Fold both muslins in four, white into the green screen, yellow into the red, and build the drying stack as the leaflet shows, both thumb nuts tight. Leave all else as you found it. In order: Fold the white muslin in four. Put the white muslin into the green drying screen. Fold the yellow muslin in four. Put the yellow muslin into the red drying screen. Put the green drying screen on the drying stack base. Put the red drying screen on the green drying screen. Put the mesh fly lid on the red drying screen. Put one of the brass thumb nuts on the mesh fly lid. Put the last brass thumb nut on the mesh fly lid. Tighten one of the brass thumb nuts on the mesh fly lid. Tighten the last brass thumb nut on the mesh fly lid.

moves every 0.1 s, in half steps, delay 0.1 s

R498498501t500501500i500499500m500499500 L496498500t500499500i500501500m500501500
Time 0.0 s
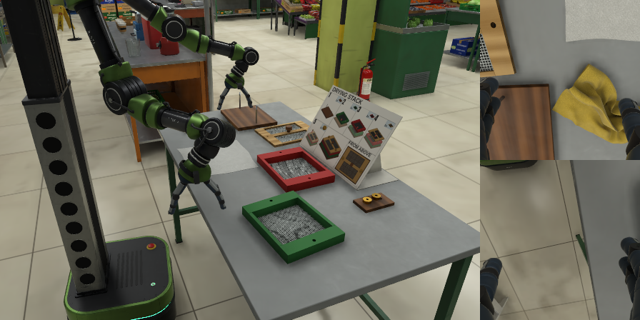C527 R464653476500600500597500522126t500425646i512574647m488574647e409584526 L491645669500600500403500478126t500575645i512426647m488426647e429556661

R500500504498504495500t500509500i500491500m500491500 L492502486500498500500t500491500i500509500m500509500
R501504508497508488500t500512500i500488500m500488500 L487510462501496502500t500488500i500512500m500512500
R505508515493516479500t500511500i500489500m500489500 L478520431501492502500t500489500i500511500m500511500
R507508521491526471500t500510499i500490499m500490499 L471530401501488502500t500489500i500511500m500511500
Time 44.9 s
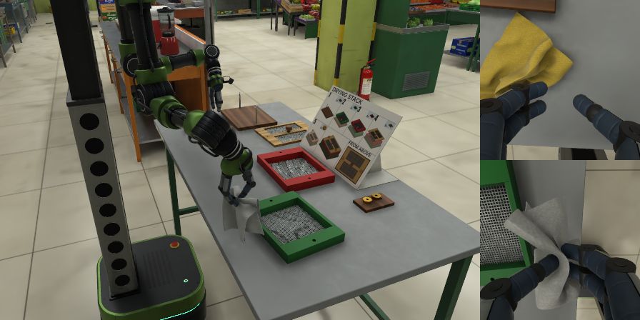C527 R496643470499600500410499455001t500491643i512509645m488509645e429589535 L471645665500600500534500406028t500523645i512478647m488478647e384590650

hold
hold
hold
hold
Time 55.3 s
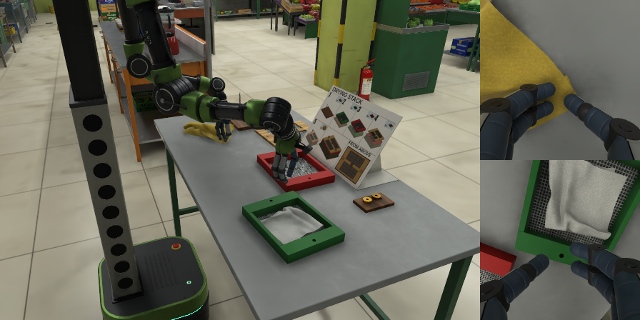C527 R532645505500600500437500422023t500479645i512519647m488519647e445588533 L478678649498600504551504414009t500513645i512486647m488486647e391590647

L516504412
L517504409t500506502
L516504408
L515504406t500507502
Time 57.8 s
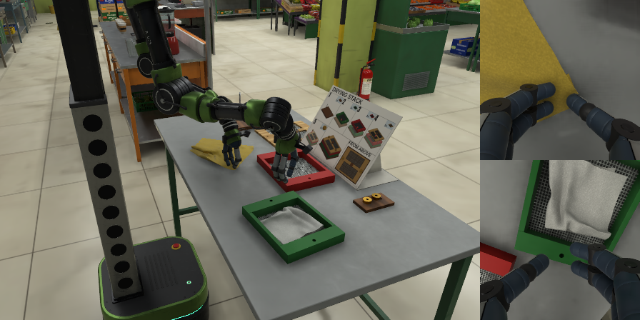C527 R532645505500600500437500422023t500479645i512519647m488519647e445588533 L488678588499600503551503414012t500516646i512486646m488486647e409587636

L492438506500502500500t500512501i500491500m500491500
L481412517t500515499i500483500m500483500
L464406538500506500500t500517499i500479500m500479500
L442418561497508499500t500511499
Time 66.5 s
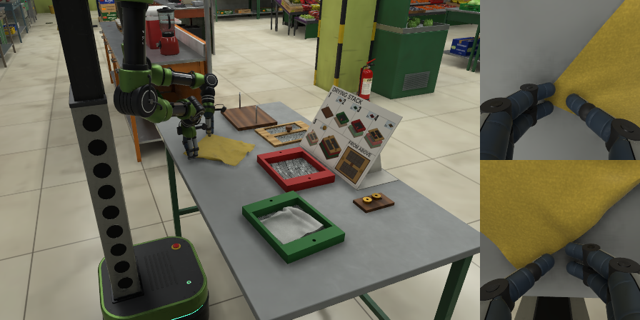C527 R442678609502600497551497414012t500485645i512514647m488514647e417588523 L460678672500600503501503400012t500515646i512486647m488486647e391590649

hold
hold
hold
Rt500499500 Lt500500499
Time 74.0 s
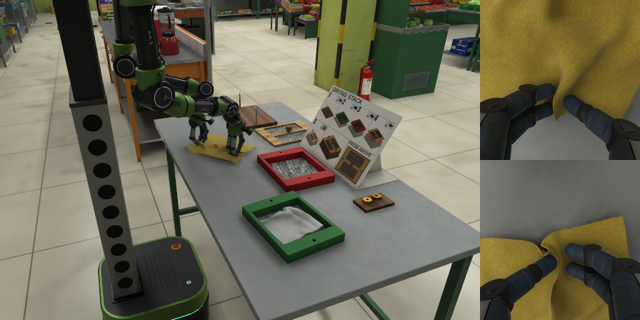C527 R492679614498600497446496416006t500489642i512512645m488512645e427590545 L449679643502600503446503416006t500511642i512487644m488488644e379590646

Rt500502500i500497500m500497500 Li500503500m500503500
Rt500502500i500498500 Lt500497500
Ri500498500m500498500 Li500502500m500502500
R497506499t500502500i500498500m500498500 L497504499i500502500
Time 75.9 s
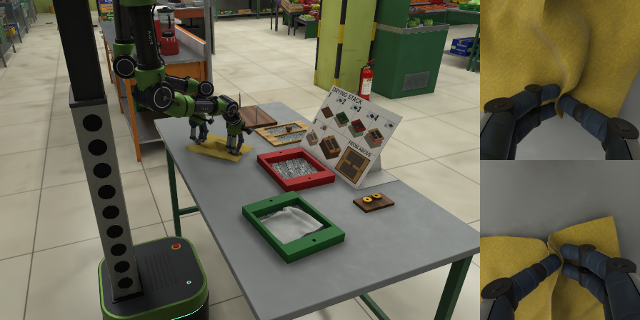C527 R491678614498600497446496416000t500492643i512509645m488508644e427590544 L449678643502600503446504416000t500507642i512492645m488492644e378590646

R478422470 L480422470
R474414461i500496499 L471412460t500497499
R469412455m500497499 L468412453
R465416446i500495498 L461416443
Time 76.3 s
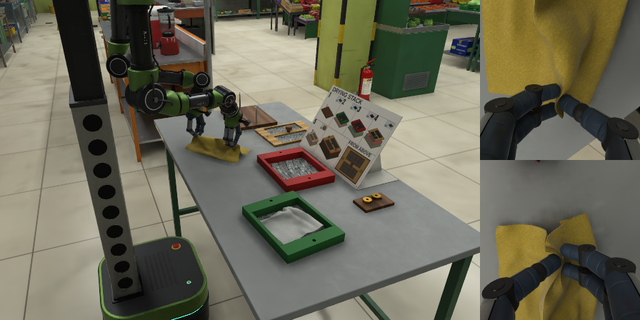C527 R488666610498600497446497416000t500493643i512509645m488508644e421590539 L446666638502600503446504416000t500507642i512492645m488492644e372589645

R459420437t500504498 L455420433
R452428427 L451428424
R448436422 L445436417
R451446425 L448446422
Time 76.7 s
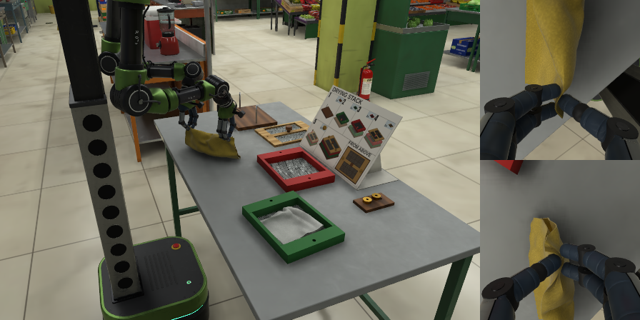C527 R482654600498600497446497416000t500492643i512509645m488508645e412588530 L440654628502600504446504416000t500507643i512492645m488492644e364587648

R457456434 L455456433
R469470455 L468470453
R482484475
hold
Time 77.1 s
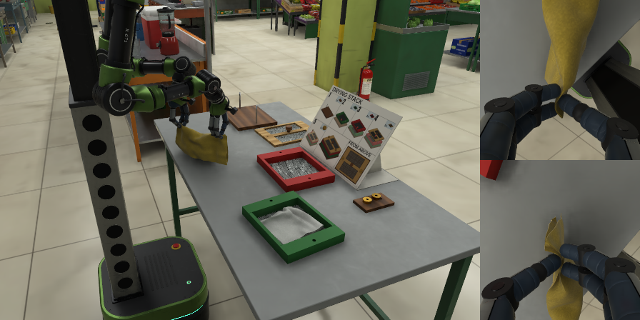C527 R476647591498600497446497416000t500492643i512508645m488508645e402585523 L433647618502600504446504416000t500507643i512492645m488492644e359586654

hold
hold
hold
hold
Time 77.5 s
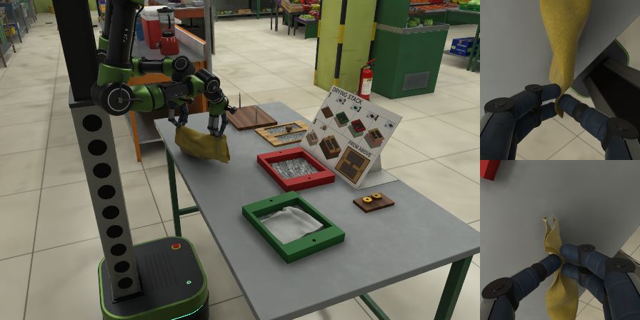C527 R476647590498600497446496416000t500492643i512508645m488508645e400584523 L433646617502600503446504416000t500507643i512492645m488492644e359585655

hold
hold
hold
hold
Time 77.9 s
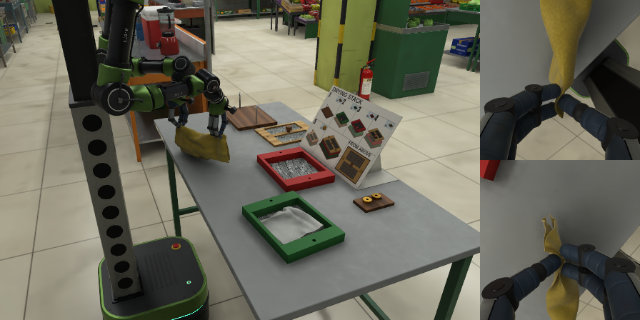C527 R476647590498600497446496416000t500492643i512508645m488508645e400584523 L433646617502600503446504416000t500507643i512492645m488492644e359585655

hold
hold
hold
hold
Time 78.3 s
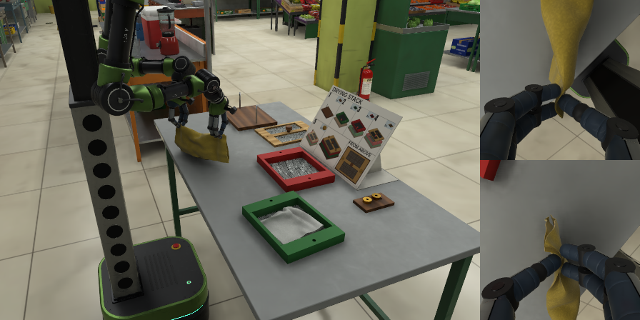C527 R476647590498600497446496416000t500492643i512508645m488508645e400584523 L433646617502600503446504416000t500507643i512492645m488492644e359585655

hold
hold
hold
hold
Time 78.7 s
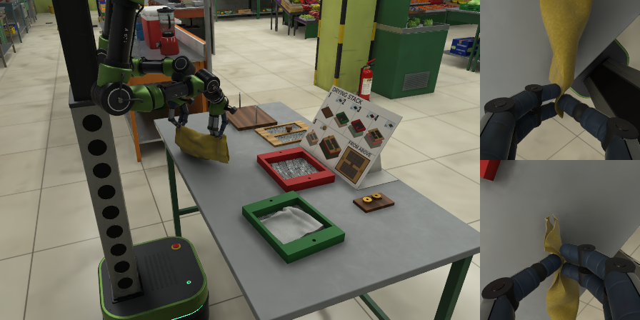C527 R476647590498600497446496416000t500492643i512508645m488508645e400584523 L433646617502600503446504416000t500507643i512492645m488492644e359585655

hold
hold
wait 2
R507514510 L507516510
R515532524 L515532524
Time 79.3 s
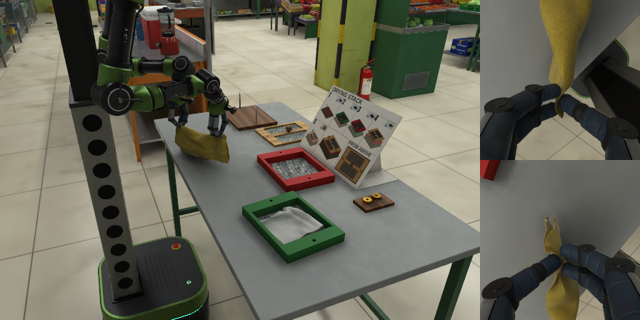C527 R476647590498600497446496416000t500492643i512508645m488508645e400584523 L433646617502600503446504416000t500507643i512492645m488492644e359585655

R528548544 L528548542
R539556559 L539558557
R548556573 L547558571
R552552582 L551552580
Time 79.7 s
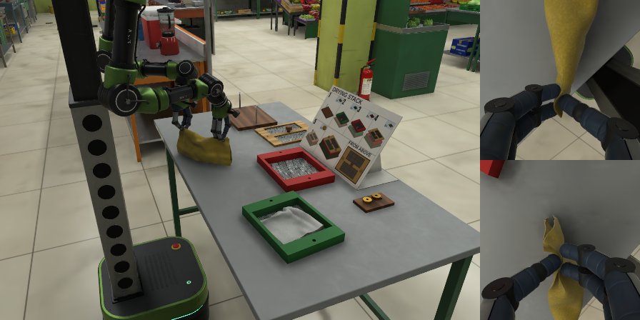C527 R479653595498600497446496416000t500492643i512508645m488508645e406587526 L436653622502600503446503416000t500507643i512492645m488492644e361586652

R553550584 L551550585
R553550584 L553552584
R550554583 L550556583
R549556581 L549556581
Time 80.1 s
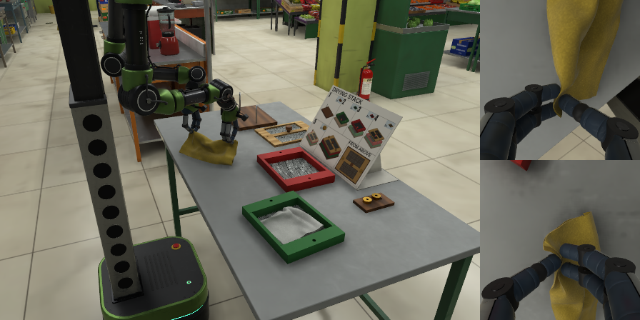C527 R488661608498600496446496416000t500492643i512508645m488508645e418590536 L445661635502600502446503416000t500507643i512492645m488492644e369588646

R548554577 L548556577
R546550574 L546552574
R541544567 L540546565
R537536558 L535538559
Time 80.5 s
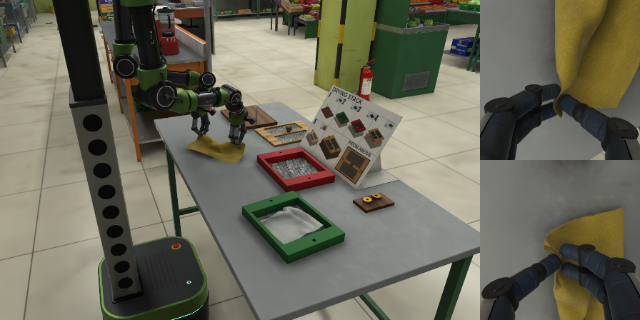C527 R495670620498600496446496416000t500492643i512508645m488508645e430590548 L453670648502600502446503416000t500507642i512492645m488492644e380590645

R528528549 L528528549
R522522539 L523522538
R513514525t500498500i500501500m500502501 L515514524t500503501i500497501m500497501
Rt500487502i500512501m500512502 Lt500514503i500487502m500487502
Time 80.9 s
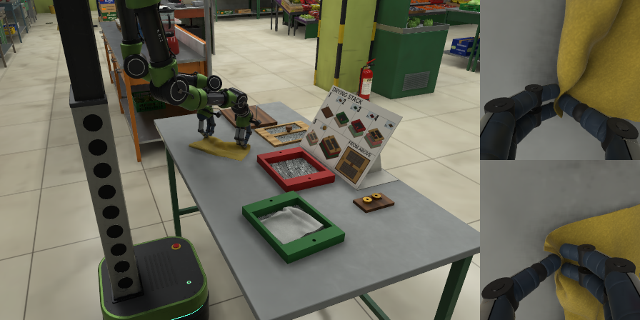C527 R501676629498600496446496416000t500492643i512508645m488508645e438588556 L458676656502600503446503416000t500507642i512492645m488492644e388590647

Rt500480502i500518501m500519502 Lt500521503i500481502m500481502
Rt500482502i500517501m500518501 Lt500518502i500483501m500483501
R499498498t500489501 L497498499
hold
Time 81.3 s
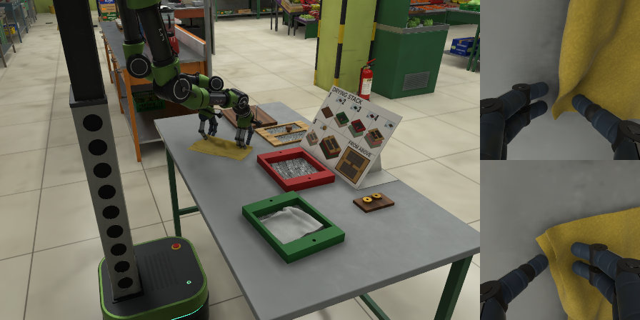C527 R502677631498600497446496416030t500476645i512523646m488523647e439588558 L459677658502600503446503416031t500525646i512477647m488477646e390590648

Lt500502500
Ri500501500
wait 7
R497472499 L499472498500500496500
R497446499500498500500t500496500i500504500m500504500 L498444501500500491500
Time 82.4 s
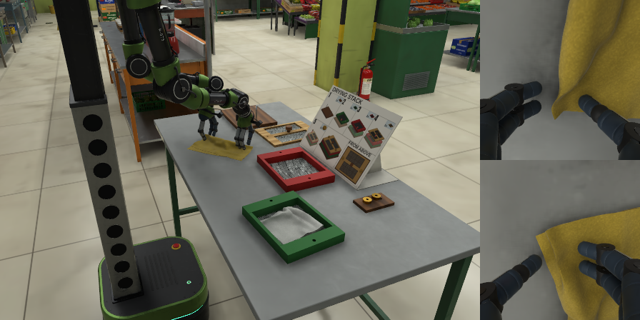C527 R502677631498600497446496416040t500471646i512528646m488528646e439588558 L459677658502600503446504416040t500529646i512472646m488472646e389590647

R490422498502494499500t500487500i500513500m500512500 L497416508501494487500
R483418497500488500500t500479500i500520500m500520500 L495406518502488486500
R479434496500476500500t500482500i500518500m500518500 L496418530501474488500
R480458500500464500500 L496440541500462496500
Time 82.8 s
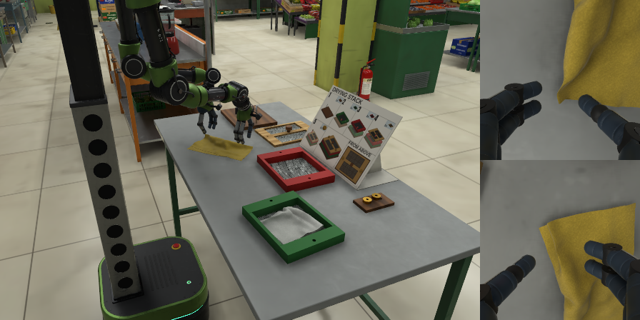C527 R501667631498600497448497415061t500460646i512538647m488538647e436589555 L459666659507600503448507415040t500529646i512472646m488472646e384590646

R478480499500454500500 L499460551497454499500
R478490501500450500500 L499470557496450502500
R476496500500450500500 L498474560495448502500
R474498501500450500500i500501500 L498474560495448502500
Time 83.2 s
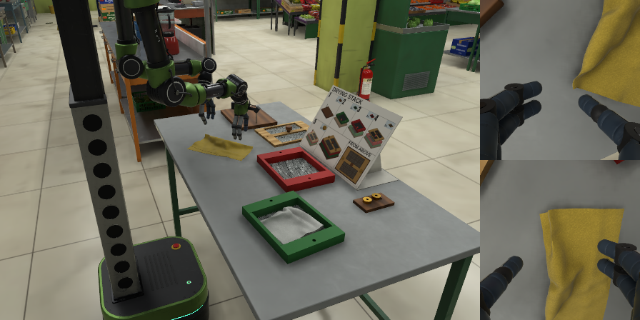C527 R498662630499600496468496405083t500450646i512549647m488549647e435589553 L459658666509600504468507405040t500529646i512472646m488472646e382590644

R471500500500450500500 L496476559497448503500
R471500498500450500500 L496476561497448503500
R471500498500450500500 L498476560497448503500
R471500498501450502500 L498476560496448502500
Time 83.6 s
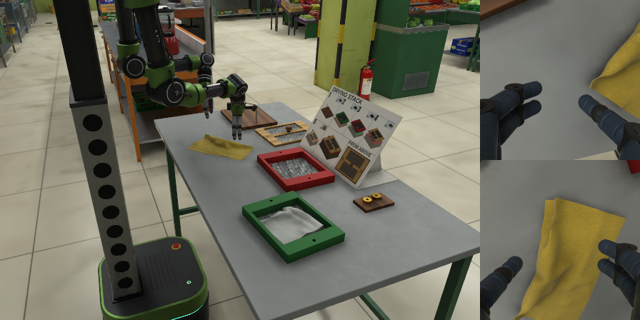C527 R494662631501600496494496400083t500449646i512550647m488549646e435589553 L458655676506600504496504400040t500529646i512472646m488472646e384590645

R471502500501450502500 L498476560496448502500
R471502500501450502500 L496476561496448502500
R471500500500450500500 L498476560497448503500
R471500498500450500500 L496476561497448503500
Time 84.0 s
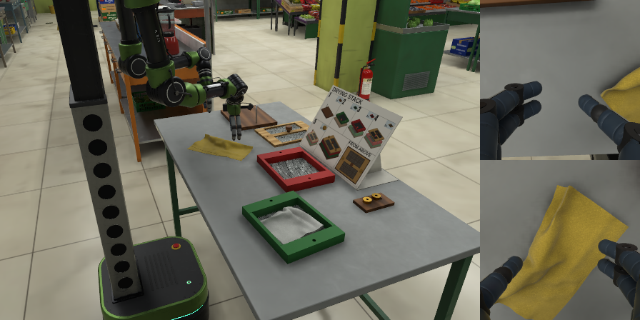C527 R489662631501600496521496402083t500449646i512550647m488549646e435589553 L458651685503600503524502403040t500529646i512472646m488472646e386590646

R471500498500450500500 L498474560497448503500
R472502497500450500500 L498476560496448502500
R473502499501448502500 L498478554496454502500
R472502497501448502500 L497482543496462502500
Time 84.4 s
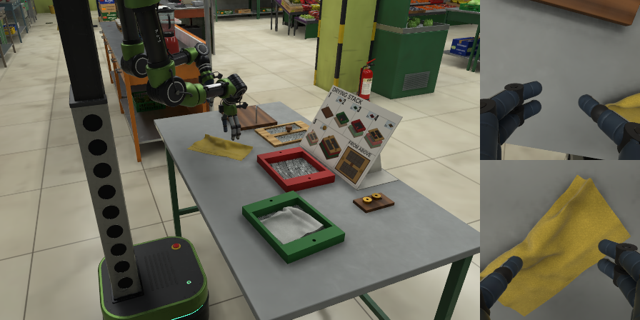C527 R485663630502600497547496412083t500449646i512550647m488549646e435589554 L458647695501600501551500414040t500529646i512472646m488472646e388590648

R471500498500450500500 L497488528498476501500
R471500498500450500500 L498492514500486500500
R471500498500450500500
R471500498500450500500
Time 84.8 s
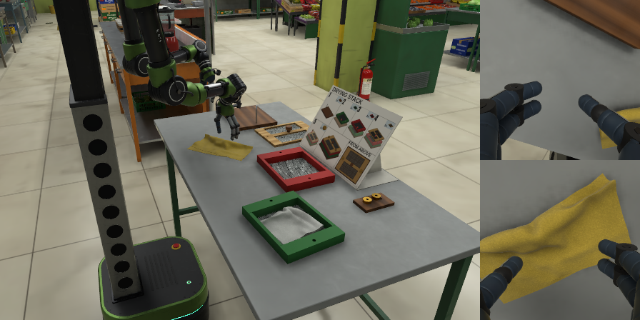C527 R481663630503600498569496428083t500449646i512550647m488549646e436589555 L458645701500600499564499423040t500529646i512472646m488472646e390590650

R475502498498456501500
R479502498498464501500
R486500498500476500500
hold
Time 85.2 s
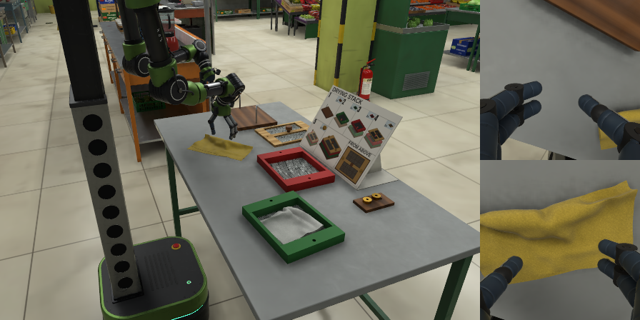C527 R477663630504600498585496447083t500449646i512550647m488549646e437589557 L458645701500600500565499424040t500529646i512472646m488472646e390590650

hold
hold
hold
hold
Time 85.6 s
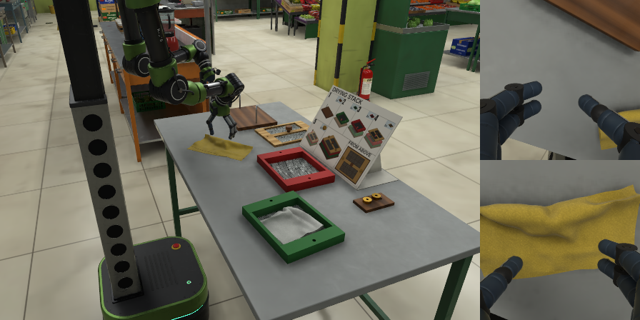C527 R476663630504600499588496452083t500449646i512550647m488549646e437589557 L458645701500600500565499424040t500529646i512472646m488472646e390590650

hold
R498538501
R498572501499498503500
R497588499
R497578497
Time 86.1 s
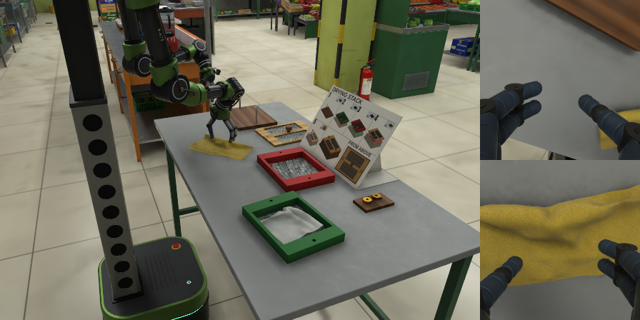C527 R476670631503600498588496453083t500449646i512550647m488549646e438588558 L458645701500600500565500424040t500529646i512472646m488472646e390590650

R497552497
hold
hold
R499502498
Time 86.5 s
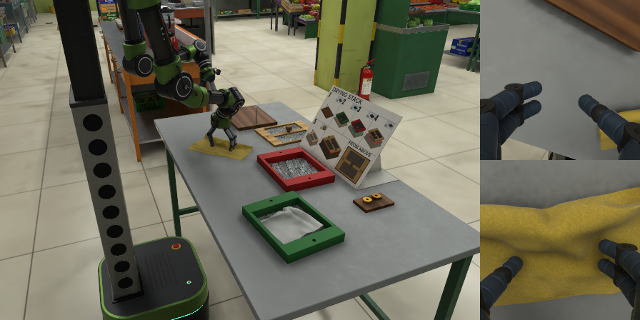C527 R476678631503600498588497453083t500449646i512550647m488549646e440587561 L458645701500600500565500424040t500529646i512472646m488472646e390590650

hold
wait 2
R499502498t500499500
R499504498
hold
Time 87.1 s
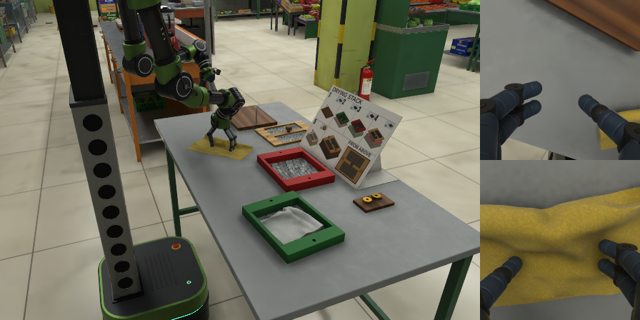C527 R476678631502600498588497453084t500449646i512550647m488549646e441587562 L458645701500600500565499424040t500529646i512472646m488472646e390590650

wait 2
R497504499t500504500i500496500m500496500
Rt500503500i500498500m500497500
R499506498t500507500i500494500m500494500
Rt500512500i500491500m500491500
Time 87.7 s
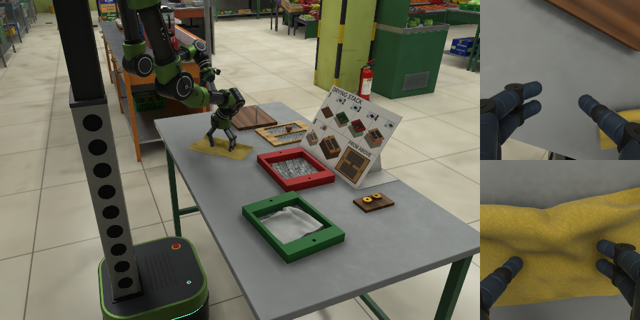C527 R476678631502600499588498453080t500450645i512548647m488547646e441587562 L458645701500600500565499424040t500529646i512472646m488472646e390590650

R500504496t500512500
Rt500512500i500492500m500492500
R498504496498500496500t500512499i500491499m500492499
Rt500511499i500491499m500491499
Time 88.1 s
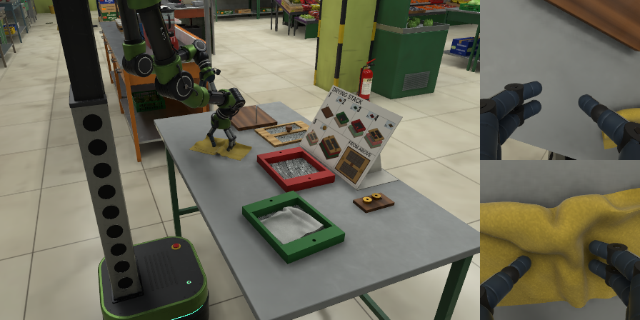C527 R476678631502600499588498453061t500461645i512539647m488538646e441587562 L458645701500600500565499424040t500529646i512472646m488472646e390590650

R498506496t500510499i500491499m500491499
Rt500509499i500492499m500492499
Rt500508499i500493499m500493499
Rt500507500i500494500m500493500
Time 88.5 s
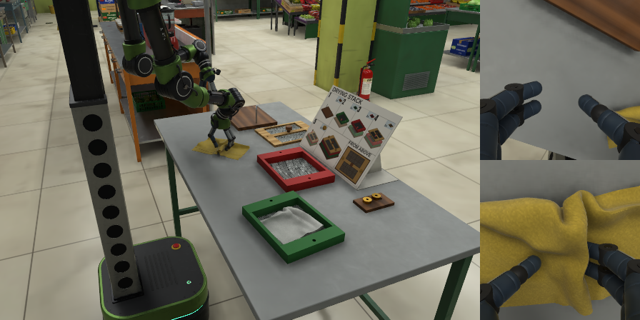C527 R476679631502600498588497453039t500472643i512528645m488528645e441587562 L458645701500600500565499424040t500529646i512472646m488472646e390590650

Rt500506500i500494500m500494500
Rt500505500i500494500m500494500
R498504496t500505500i500494500m500495500
Rt500505500i500495500m500495500
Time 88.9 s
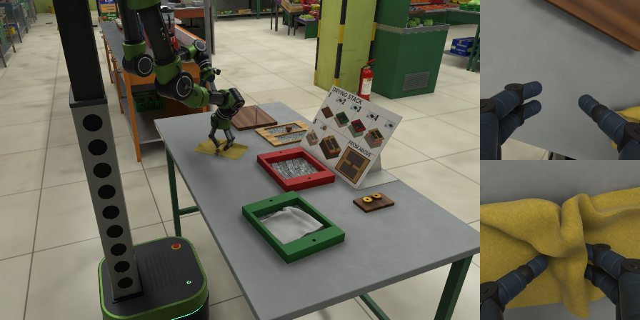C527 R476679631503600498588497453026t500479643i512522645m488521645e441587562 L458645701500600500565499424040t500529646i512472646m488472646e390590650

R498506496t500505500i500495500m500495500
Rt500504499i500495499m500495499
Rt500504499i500495499m500495499
R498504496t500503500
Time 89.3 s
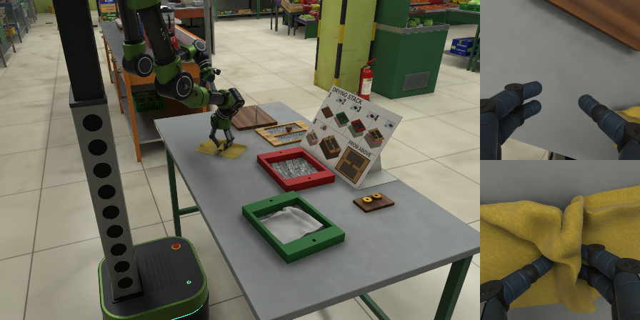C527 R476679631503600498588496453015t500484642i512517645m488516645e441587562 L458645701500600500565499424040t500529646i512472646m488472646e390590650

Ri500497500m500497500
Rt500502500
R498504496t500502500i500498500m500498500
Rt500502500i500497500m500497500
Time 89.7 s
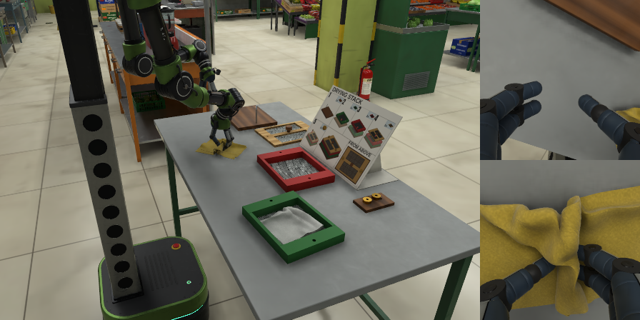C527 R476679631503600498588496453009t500487642i512514644m488513644e441587562 L458645701500600500565499424040t500529646i512472646m488472646e390590650

hold
Rt500502500
Ri500498500m500498500
Rt500502500m500498500
Rt500502500i500497500
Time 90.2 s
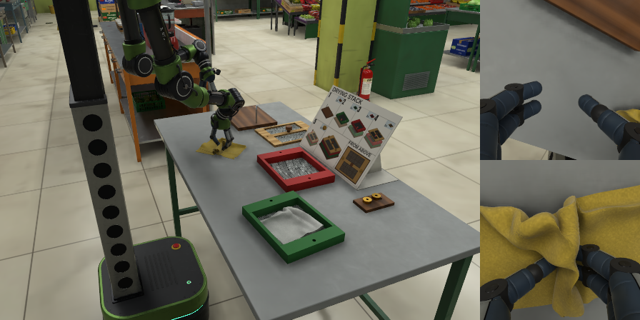C527 R476679631503600498588496453006t500489642i512512644m488511644e441587562 L458645701500600500565499424040t500529646i512472646m488472646e390590650

Rm500497500
Rt500503500
hold
R499496498t500504499i500497499m500497499
R498490496
R497474497i500497499m500497499
R497454497
